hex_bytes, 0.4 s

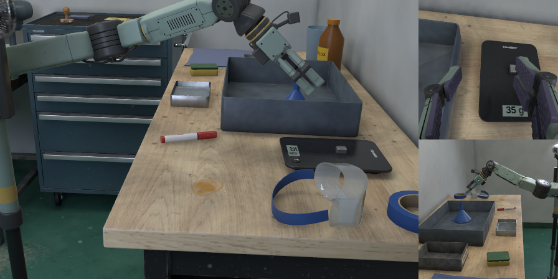R 230 285 1088, 73 67 -11, -3 -12 -99, 70. Camera 439, 1 37 93, 100 -3 0

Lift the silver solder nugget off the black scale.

6BDACAA867C57887EA6AD
